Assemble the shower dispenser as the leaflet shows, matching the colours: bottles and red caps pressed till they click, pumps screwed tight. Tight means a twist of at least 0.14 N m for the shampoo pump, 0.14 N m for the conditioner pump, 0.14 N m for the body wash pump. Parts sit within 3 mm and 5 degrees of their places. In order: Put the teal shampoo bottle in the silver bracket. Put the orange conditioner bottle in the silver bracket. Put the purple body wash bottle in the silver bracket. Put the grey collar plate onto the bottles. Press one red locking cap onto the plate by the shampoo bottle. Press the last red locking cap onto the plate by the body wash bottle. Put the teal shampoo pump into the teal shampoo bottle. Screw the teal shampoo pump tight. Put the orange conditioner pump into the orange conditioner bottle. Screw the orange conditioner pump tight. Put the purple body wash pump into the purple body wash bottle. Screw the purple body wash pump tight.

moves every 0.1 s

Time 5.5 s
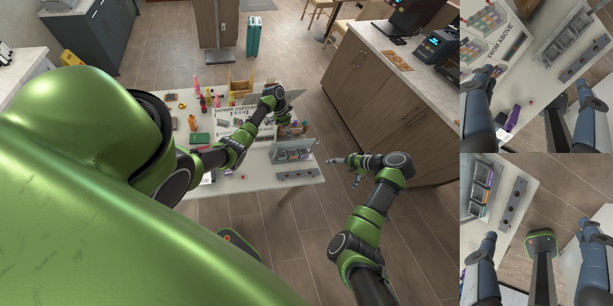C559 R632681331501600509566506425126t500425646i512574647m488574647e586637247 L568681395512599513569501427126t500575645i512426647m488426647e501632329

R499499499 L499499499
B498502501
B493509504
B485518509
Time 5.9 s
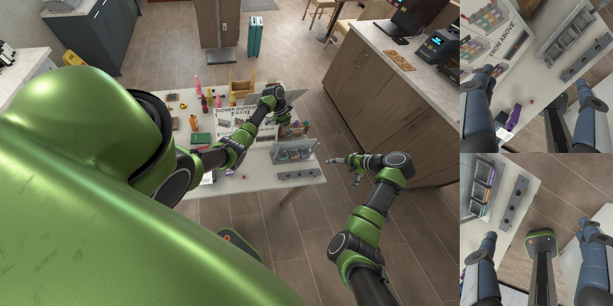C559 R631682331500600509566507425126t500425646i512574647m488574647e585637247 L567681395511599513569502427126t500575645i512426647m488426647e500632329

B477527514
B470535517
B465541520
B461546523
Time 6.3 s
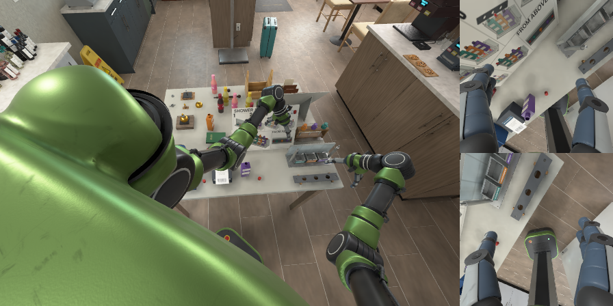C559 R631681331501600509566506425126t500425646i512574647m488574647e589637246 L567681395511599513569501427126t500575645i512426647m488426647e504633328

B458549525
B457551525
R501500499 B457550525
B458548525
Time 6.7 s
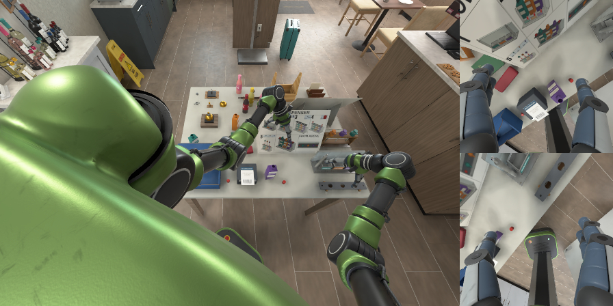C559 R632681331501600509566506425126t500425646i512574647m488574647e590637246 L568681395512599513569501427126t500575645i512426647m488426647e505632328

B461545524
B465541521
B471534517
B478526513
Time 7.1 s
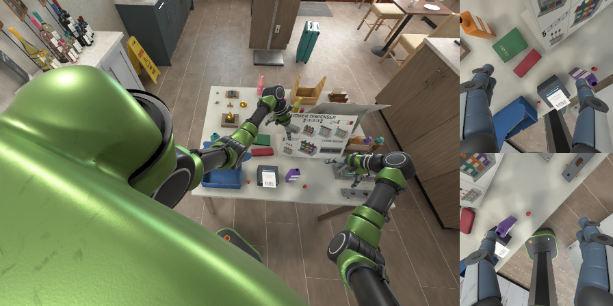C559 R633681331501600509566506425126t500425646i512574647m488574647e591637247 L569681395512598513569501427126t500575645i512426647m488426647e506632329

B485518509
B493509504
hold
hold
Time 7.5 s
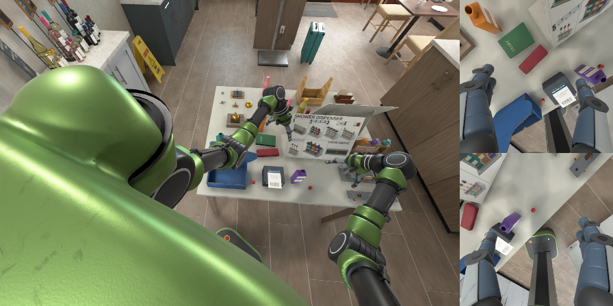C559 R633681331501600509566506425126t500425646i512574647m488574647e588637248 L569681395512599513569501427126t500575645i512426647m488426647e502632329

hold
hold
hold
hold
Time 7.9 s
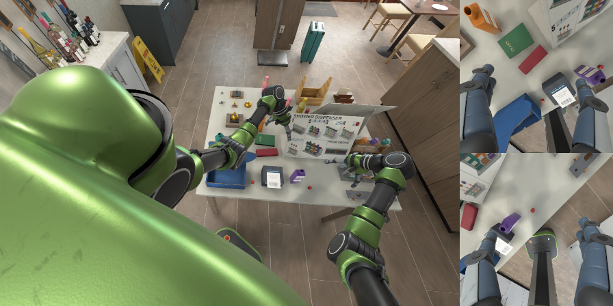C559 R632681331501600509566506425126t500425646i512574647m488574647e586637247 L568681395511599513569501427126t500575645i512426647m488426647e501632329

hold
hold
hold
hold
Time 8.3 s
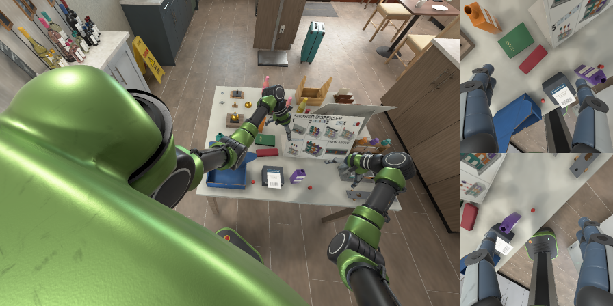C559 R632681331501600509566506425126t500425646i512574647m488574647e586637247 L568681395511599513569501427126t500575645i512426647m488426647e501632329

hold
hold
R498498495502500497500 L490499505502500497500t500494500i500506500m500506500
R498497490505500494500 L481499513505500494500t500488500i500512500m500512500
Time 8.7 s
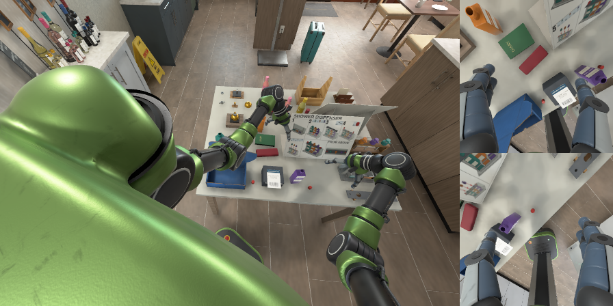C559 R632681331503599510566506425126t500425646i512574647m488574647e586637247 L566681397513598514569501427126t500572646i512429647m488429647e500632329

R498495484508501489500 L467500525509501490500t500488500i500512500m500512500
R498494478511501486500 L457500533512501486500t500489500i500511500m500511500
R497493475513501483500 L449500539515501484500t500489500i500511500m500511500
R497493473514501482500 L445500541516501483500t500489500i500511500m500511500
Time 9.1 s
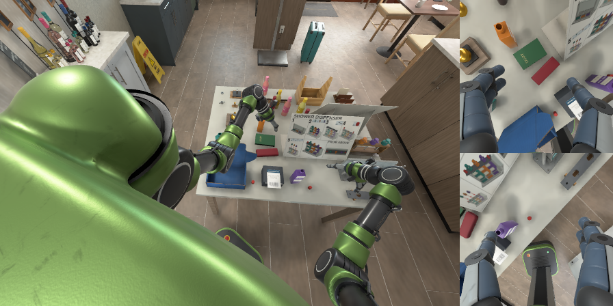C559 R632679324519595523566505425126t500425646i512574647m488574647e577646236 L552681409529592527568500427097t500558646i512444647m488444647e490637328

R497492473514501481500 L444500542516501483500t500489500i500511500m500511500
R498493472514501481500 L444501541516501483500t500489500i500511500m500511500
R498493473514501481500 L442503537515500484500t500494500i500504500m500504500
R498494473514501482500 L439505531514501485500t500491500i500507500m500507500
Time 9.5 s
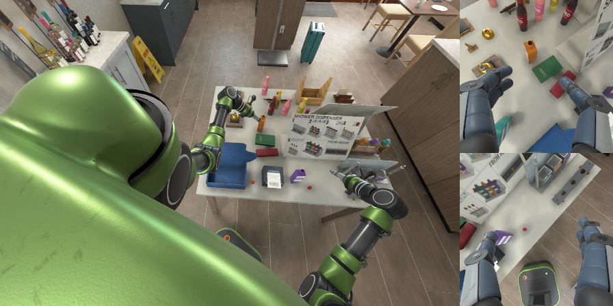C559 R632676315541583538566502425126t500425646i512574647m488574647e565653221 L533682424547577543567500426076t500547646i512454647m488454647e479640328

R498494474513501482500 L436508519511501488500t500498500i500503500m500503500
R498495475513501483500 L434511507508501491500t500496500i500504500m500504500
R499495479510501486500 L435514492t500490498i500508499m500508499
R499497484508501490500 L437516481t500478496i500517498m500517498
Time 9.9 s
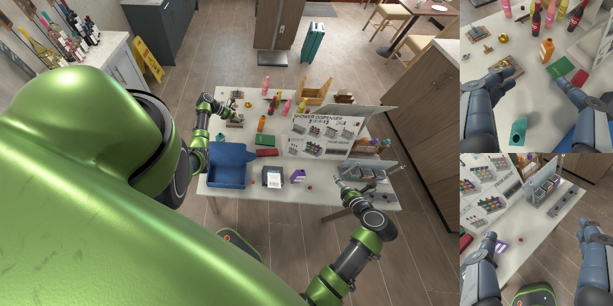C559 R632674308555568548566500425126t500425646i512574647m488574647e553655208 L511686426555568548566499425061t500539645i512460646m488460646e469641327

R500498491 L440517472500501501500t500496500i500504500m500504500
L442519467499501502500t500507501i500496500m500496500
R501499498501500499500 L444519466498501503500t500513502i500491501m500491501
L444519465497501503500
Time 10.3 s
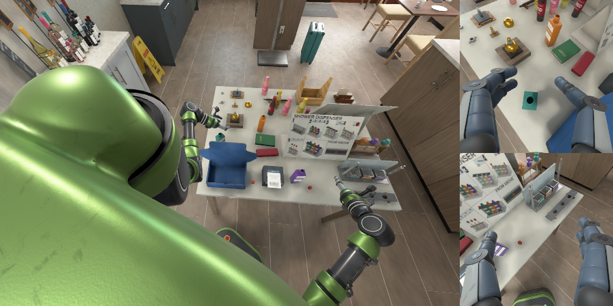C559 R632674307558564550566500424126t500425646i512574647m488574647e551655206 L490693416555569547565500424063t500540646i512461647m488461647e462646319

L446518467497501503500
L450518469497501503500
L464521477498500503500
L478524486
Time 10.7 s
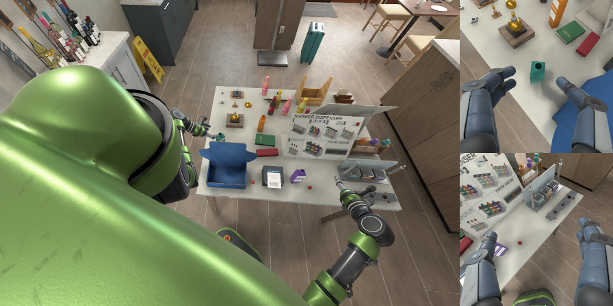C558 R632674307558564550566500424126t500425646i512574647m488574647e551655206 L474700406553572545565500424065t500542646i512459647m488459647e457648313

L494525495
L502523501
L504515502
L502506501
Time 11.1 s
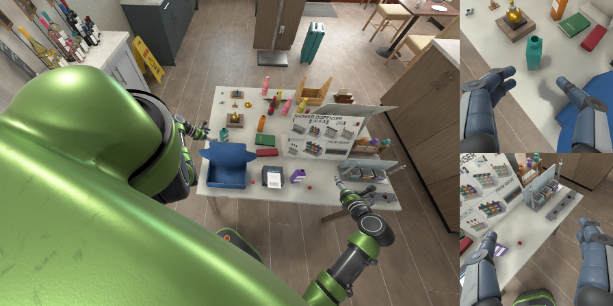C559 R632674307558564550566500424126t500425646i512574647m488574647e550655206 L474708406552573544565500424065t500542646i512459647m488459647e456647314

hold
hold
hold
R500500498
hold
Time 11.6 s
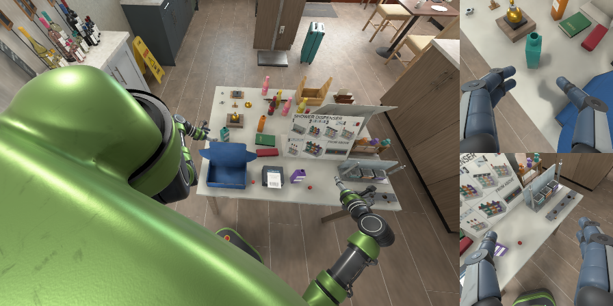C559 R632674307558564550566500424126t500425646i512574647m488574647e551655206 L474708407552573545565500424065t500542646i512459647m488459647e457647314

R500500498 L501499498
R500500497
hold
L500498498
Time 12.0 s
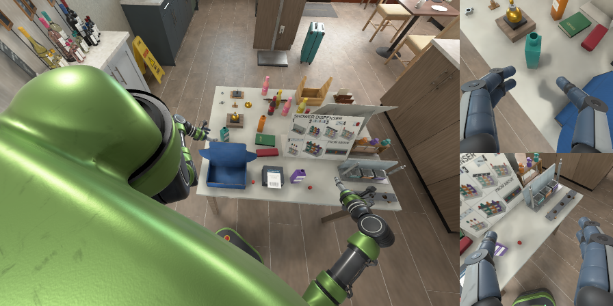C559 R632674306558564550566500424126t500425646i512574647m488574647e550655205 L474708406552573545565500424065t500542646i512459647m488459647e457647314

hold
hold
hold
B504500500
B514501500
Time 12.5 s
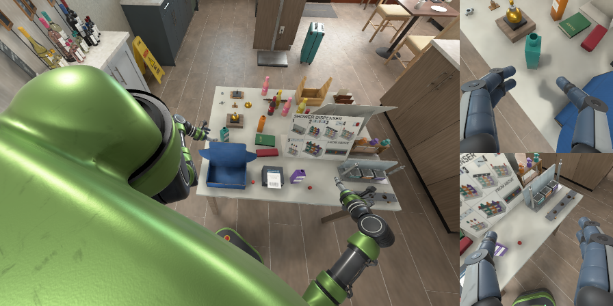C558 R632674306558564550566500424126t500425646i512574647m488574647e551655206 L474707407552573545565500424065t500542646i512459647m488459647e457648314

B525502500
B529502500
B524502500
hold
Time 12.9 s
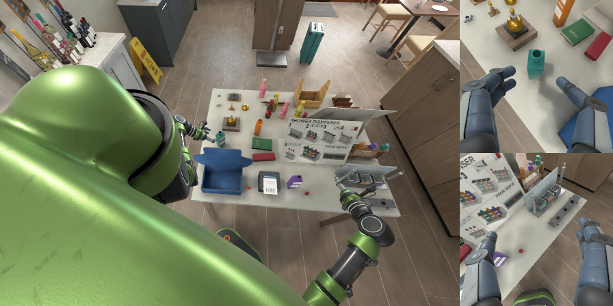C559 R631675305558565550566500424126t500425646i512574647m488574647e548655203 L473708406552573544565500424065t500542646i512459647m488459647e455647311

hold
hold
hold
hold
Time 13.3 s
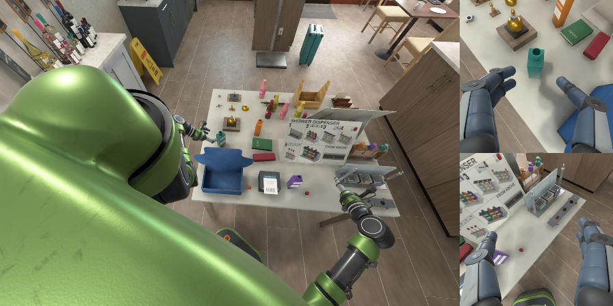C558 R632673306558564551566500424126t500425646i512574647m488574647e551655207 L474707407552572545565500424065t500542646i512459647m488459647e458648315

hold
hold
hold
hold
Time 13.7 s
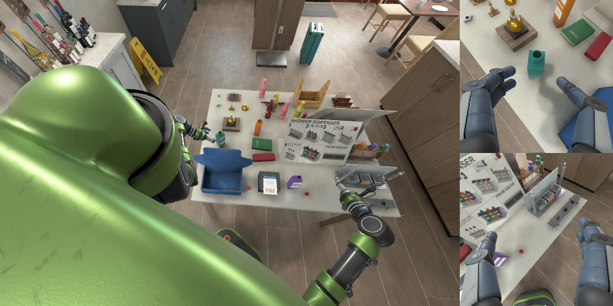C559 R631674306558564550566500424126t500425646i512574647m488574647e550655204 L474708406552573544565500424065t500542646i512459647m488459647e456647313

hold
L498498496500500500500
hold
Lt500499500i500501500m500501500
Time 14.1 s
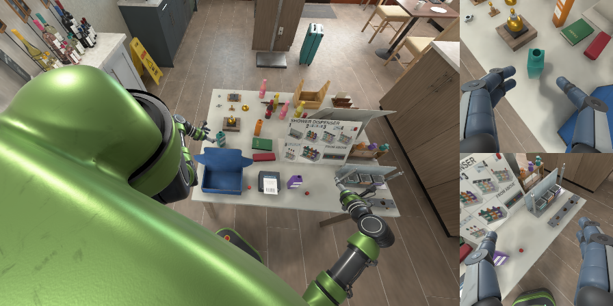C558 R632674306558564550566500424126t500425646i512574647m488574647e551655206 L474707407552573544565500424065t500542646i512459647m488459647e457647314

L504503503t500496500i500503500m500503500
L508509506t500485498i500511499m500511499
L513515510t500495500i500504500m500504500
L517521513500501500500t500484497i500513498m500513498
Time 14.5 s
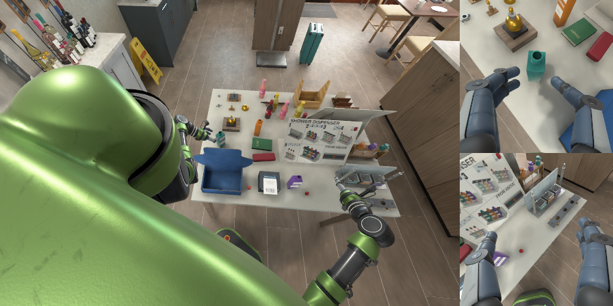C559 R632674306558564550566500424126t500425646i512574647m488574647e550655205 L477711409552573544565500424050t500532645i512466646m488466646e457646316

L519523515t500506500i500498500m500498500
L518523514
L516520512t500510501
L513517510t500504501
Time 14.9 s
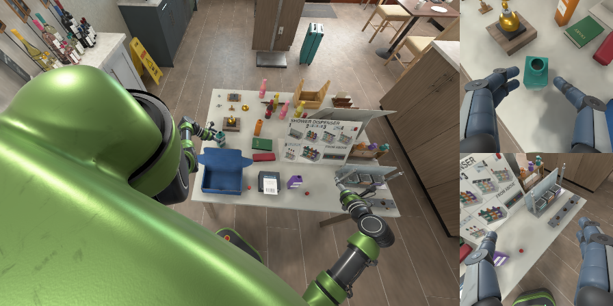C559 R632674306558564550566500424126t500425646i512574647m488574647e550655205 L483720414552573544564500423055t500537645i512465646m488465646e457641326

L510511506
L505505503
hold
hold
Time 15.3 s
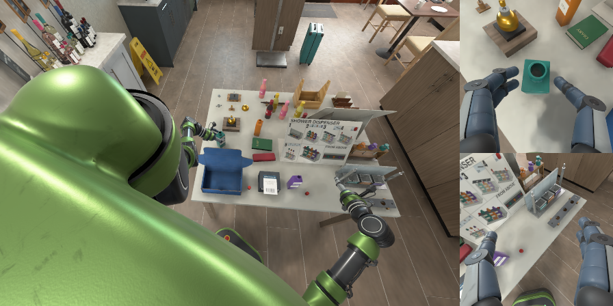C559 R632674306558564550566500424126t500425646i512574647m488574647e550655205 L485722416552573544564500423056t500538646i512464646m488464646e457638331

hold
Lt500495500i500505500m500505500
Lt500488500i500512500m500512500
Lt500488500
Lt500488500i500512500m500512500
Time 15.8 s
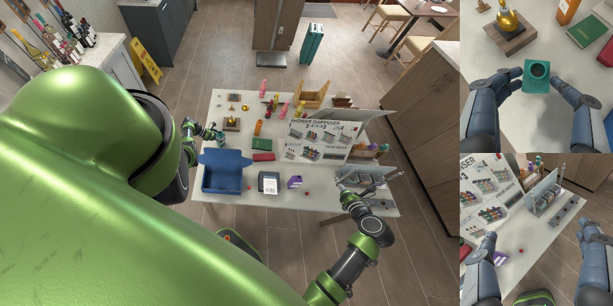C559 R632674306558564550566500424126t500425646i512574647m488574647e550655205 L485722416552573544564500423039t500529646i512473646m488473646e458638331

Lt500495498i500503499m500503499
Lt500482493i500512496m500513496
Lt500470486i500522492m500522492
Lt500468484i500526490m500526490
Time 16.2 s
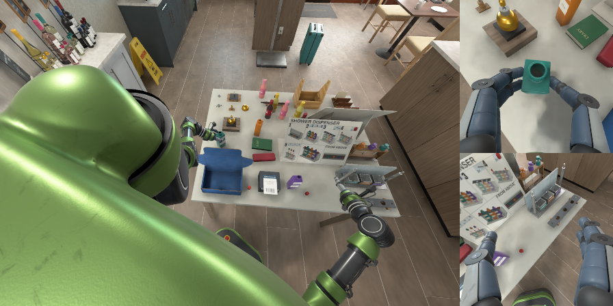C559 R632674306558564550566500424126t500425646i512574647m488574647e550655205 L485722416552573544564500423034t500525644i512474646m488474646e458638331

Lt500468485i500528490m500528490
Lt500469486
Lt500470486m500528489
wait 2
L500488498
L501476498
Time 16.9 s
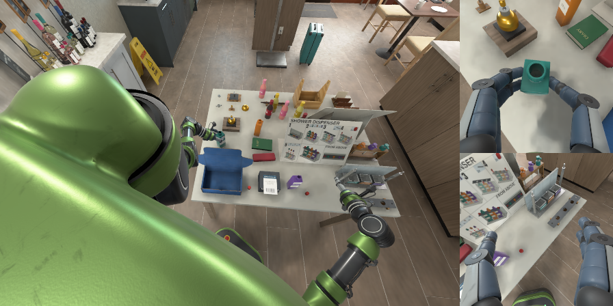C559 R632674306558564550566500424126t500425646i512574647m488574647e550655205 L485721416552573544564500423033t500524644i512474646m488474646e458639330

L507460495500501500500
L516450491500503500500
L530450484500505500500
L542456478501507500500
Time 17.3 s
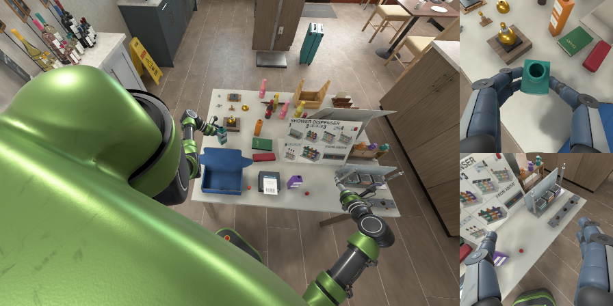C559 R632674306558564550566500424126t500425646i512574647m488574647e550655205 L489706414553574542562500422033t500524644i512474646m488474646e461645320

L551463474501509500500
L554466473500509499500
L555467472500509499500
L555468472500509499500
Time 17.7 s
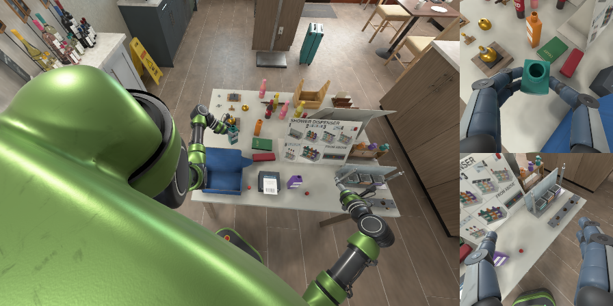C559 R632674306558564550566500424126t500425646i512574647m488574647e550655205 L507694405557574537554500416033t500524644i512474646m488474646e467649312

L555468472500510499500
L555468472500510499500
L555468471500510499500
L554470469500509499500
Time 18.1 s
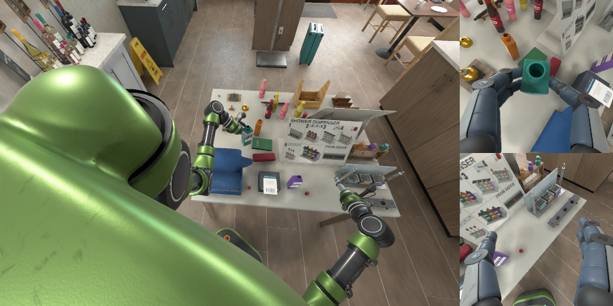C559 R632674306558564550566500424126t500425646i512574647m488574647e550655205 L527683395561574530544500410033t500524644i512474646m488474646e472650309

L553472466500510499500
L551474462500510499500t500470487i500528489m500529489
L548477457500510500500
L545481452501510500500
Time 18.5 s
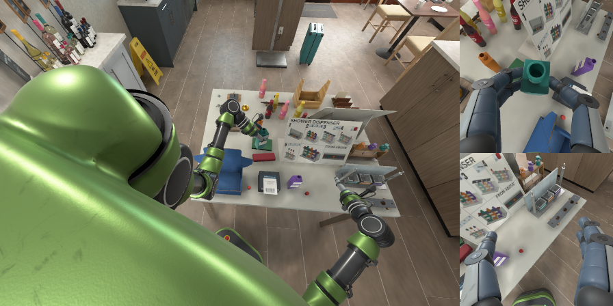C559 R631674306558564550566500424126t500425646i512574647m488574647e550655205 L545674382564573523534500406033t500524644i512474646m488474646e476651306

L542485448501511499500
L538489444501511499500
L534493441500511499500
L531496439500511499500
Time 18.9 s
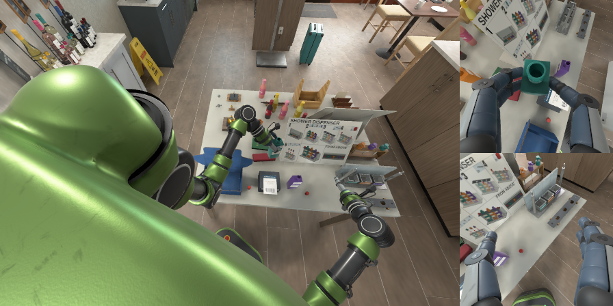C558 R631674306558564550566500424126t500425646i512574647m488574647e550655205 L559670363566573516521502402033t500524644i512474646m488474646e478652299

L529498438500511499500
L528499437501510500500
R499499499 L528499437501510500500
L527499437501510500500
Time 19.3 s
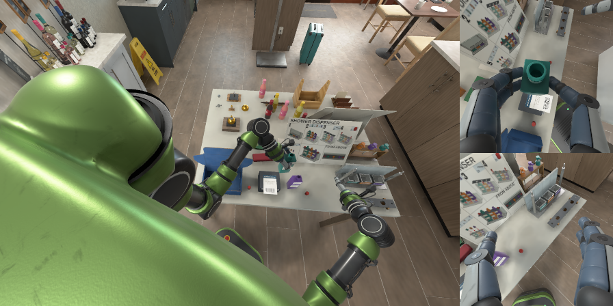C558 R631674306558564550566500424126t500425646i512574647m488574647e550655206 L570670341568573508509503400033t500524644i512474646m488474646e477654291

L526499439500510499500
L524499443500510499500
L520500454500508499500
L514499466500506500500
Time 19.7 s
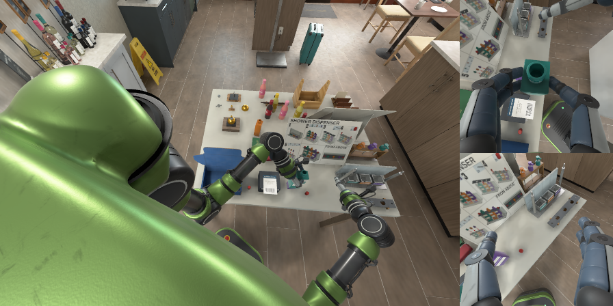C558 R631674306558564550566500424126t500425646i512574647m488574647e550655206 L579670321568573501498503400033t500524644i512474646m488474646e477654287

L507499481t500471488i500529489
hold
L500499498
hold
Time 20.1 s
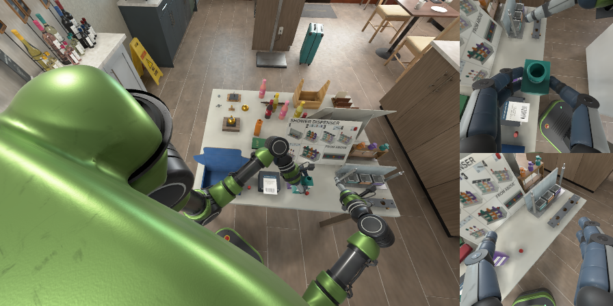C558 R631674306558564550566500424126t500425646i512574647m488574647e550655206 L581669316568573499495503400033t500525644i512474646m488474646e477654286

hold
hold
hold
L498500500
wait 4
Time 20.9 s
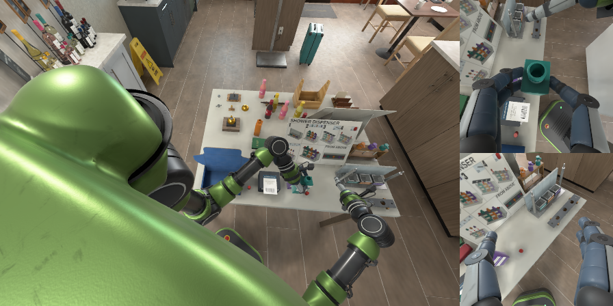C558 R631674306558564550566500424126t500425646i512574647m488574647e550655206 L581670317568573499495503400033t500525644i512474646m488474646e477654286

B504497500
B511491500
B518484500
B525478500
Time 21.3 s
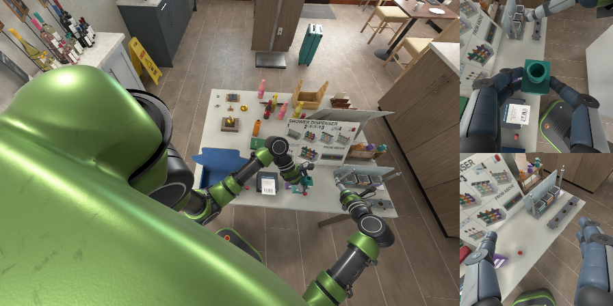C558 R633673306558564550565500424126t500425646i512574647m488574647e552655206 L582669317569573499495503400033t500525644i512474646m488474646e480654286

B532473500
B538468500
B543463500
B547460500
